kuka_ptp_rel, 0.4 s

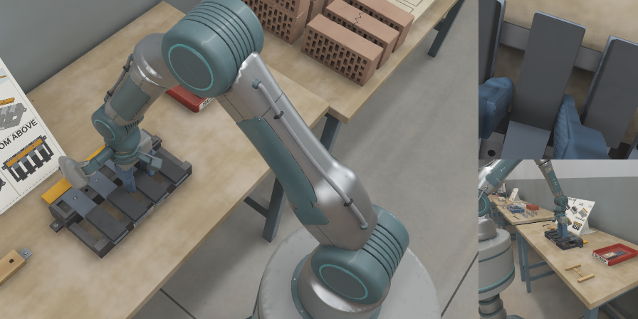R joints 2 41 110 0 29 5, 545 -19 50, 0 0 -100, 13 99 0, 44. Torso joints 252. Base. Camera 64 423 1093, 24 -51 -83, -85 -52 6

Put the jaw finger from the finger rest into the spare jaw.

PTP_REL {A1 -0.18, A2 -2.14, A3 0.01, A4 0.01, A5 2.16, A6 -0.31}
